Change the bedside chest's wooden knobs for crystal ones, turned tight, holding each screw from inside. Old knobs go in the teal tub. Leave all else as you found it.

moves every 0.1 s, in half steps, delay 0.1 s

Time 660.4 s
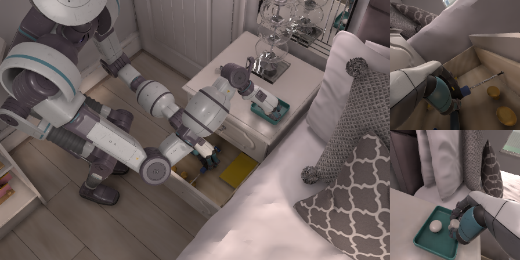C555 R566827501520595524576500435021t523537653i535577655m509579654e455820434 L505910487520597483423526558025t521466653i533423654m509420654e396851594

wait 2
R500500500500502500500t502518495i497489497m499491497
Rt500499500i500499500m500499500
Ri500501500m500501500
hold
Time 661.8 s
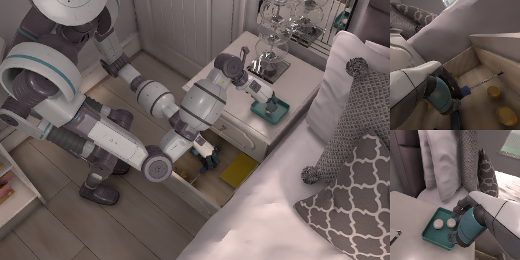C555 R557816508521595524576500435041t522528653i534588655m509588654e456820439 L505910487520597483423526559025t521466653i533423654m509420654e396851594

R427512579e486522544
R427510579e486520549
R426512580e486520549
R427510579e500506537
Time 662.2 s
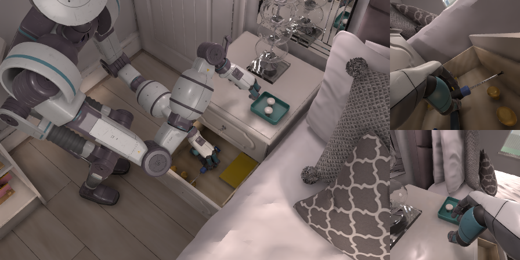C555 R542818525521595524576500435039t522529653i534588654m509588655e453825448 L505910487520597483423526559025t521466653i533423654m509420654e396851594

R427510579e514490524
R432510575e526476513
R449508553e526476506
R469502535e532468496
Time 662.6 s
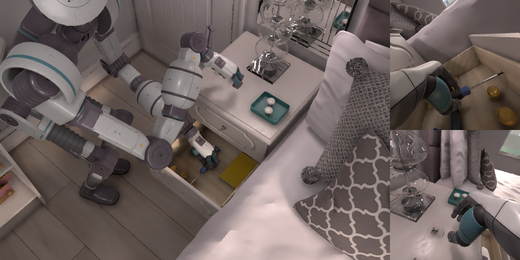C555 R526820542521595523576499435039t522528653i534588654m509587654e457821451 L505910487520597483423526558025t521466653i533423654m509420654e396851594

R479500528e563430470
R481502520e576406456
R483504514e555428472
R482504517e531456494
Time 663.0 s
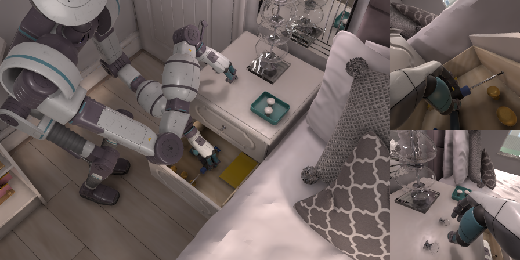C555 R522821546522595523576499435039t522528653i534588654m509587654e469807445 L505910487520597483423526558025t521466653i533423654m509420654e396851594

R479504521e527464503
R470502533e537446509
R458504544e547428522
R458504544e541434528
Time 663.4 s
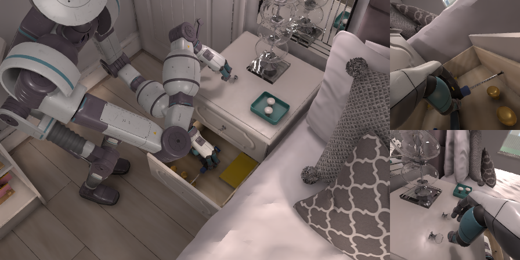C555 R516822553521595524576499435039t522528653i534588654m509587655e476796448 L505910487520597483423526558025t521466653i533423654m509420654e396851594

R468504534e528456526
R483502519e514476517
R494500506e506490506
hold
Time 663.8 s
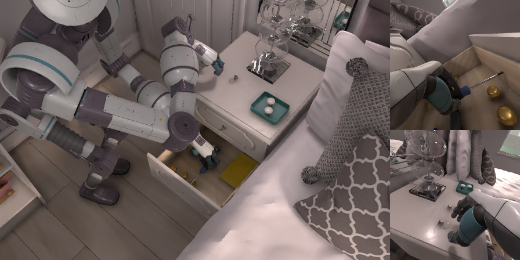C555 R511822559521595524576499435039t522528653i534588654m509587655e480789451 L505910487520597483423526558025t521466653i533423654m509420654e396851594

hold
R518514513m500499500e514472508
R533528523e518464515
R531534519498502501500t500506499i500497499m500497499e508484514
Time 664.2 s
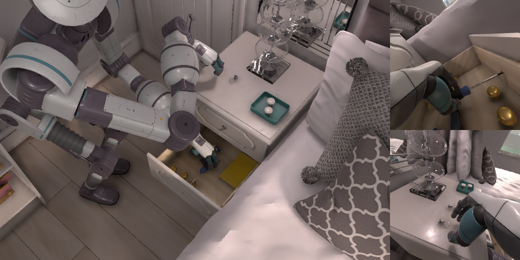C555 R513824560521595524576500435039t522529653i534588654m509587654e482785453 L505910487520597483423526558025t521466653i533423654m509420654e396851594

R517536509t500501500i500499500m500499500e497508506
R505522502t500501500m500499500
R500508500t500508499i499496500m500495499
Rt500500501i500499500m500500501
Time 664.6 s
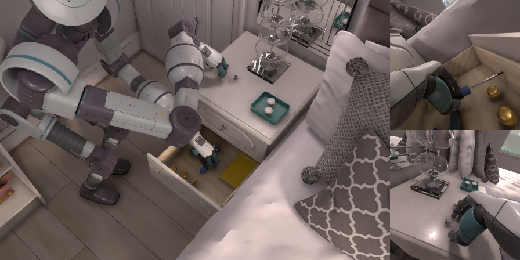C555 R516830562520595523576500435035t522531653i534586654m509585654e482786454 L505910487520597483423526558025t521466653i533423654m509420654e396851594

Rt500504500i500498500m500498500
Rt500496501i500501501m500502501
Rt500497500
R502502499i500501500m500502500
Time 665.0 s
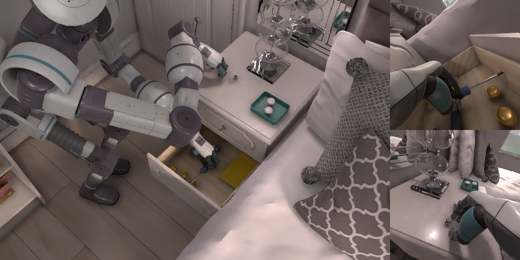C555 R516830562520595523576500435032t522532653i533585655m509584655e482786454 L505910487520597483423526558025t521466653i533423654m509420654e396851594

R502504499
R502506499
R502506499
R503504498
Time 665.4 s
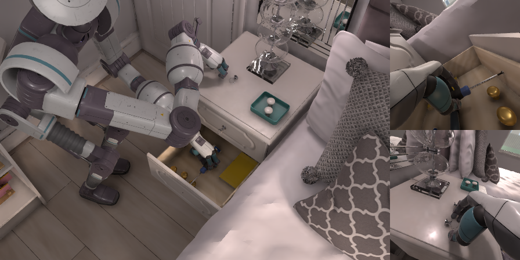C555 R517831562520595523576499435034t521531653i533585655m509585654e482787454 L505910487520597483423526558025t521466653i533423654m509420654e396851594

R500498500
R498498501
hold
hold
hold
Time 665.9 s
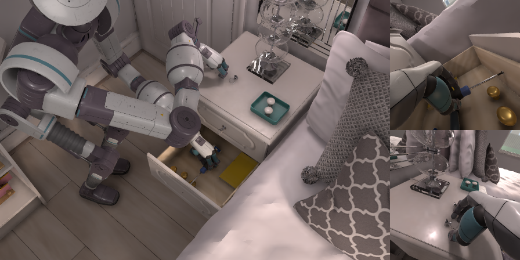C555 R517831562520595523576500435033t521531653i533585655m509585654e482787454 L505910487520597483423526558025t521466653i533423654m509420654e396851594

hold
Rt500503500i500497500m500497500
R499500498t500505500i500495500m500495500
Ri500495500m500495500
Rt500504500i500495500m500495500
Rt500503500i500495500m500495500
Rt500503500i500495500m500495500
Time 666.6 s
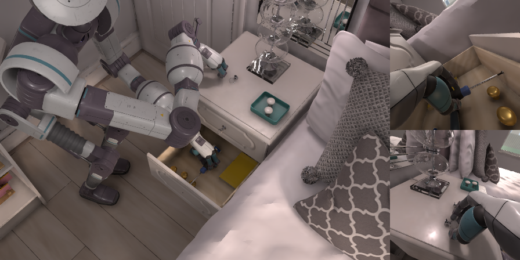C555 R517831562520595523576500435022t522536653i533579655m509579654e481787454 L505910487520597483423526558025t521466653i533423654m509420654e396851594

Rt500499500i500497500m500495500
Rt500505499i500498499m500498499
R500502500t501513496i499495498m499496497
Rt501517495i499494498m499495497
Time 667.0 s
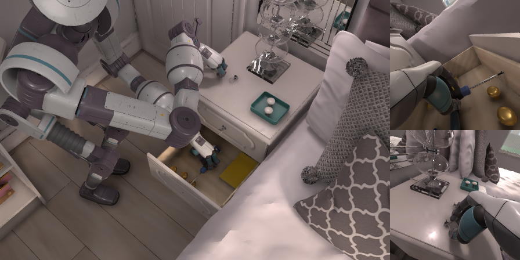C555 R517831562520595523576500435019t522536653i534576654m509576655e481787454 L505910487520597483423526558025t521466653i533423654m509420654e396851594

Rt501512497i499496499m500496498
Rt501512497i499494498m500495498
hold
R500502500
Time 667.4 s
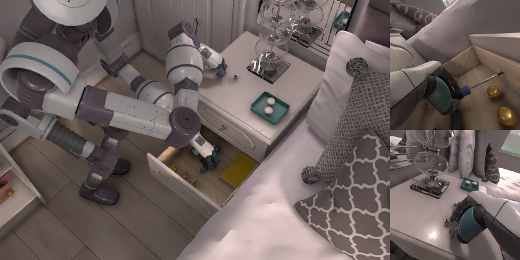C555 R517831562520595523576500435017t522539653i534576654m509575654e481787454 L505910487520597483423526558025t521466653i533423654m509420654e396851594

hold
Rt501514496i499493498m500494498
Rt501516496i499492498
Rt501517495m500493497
hold
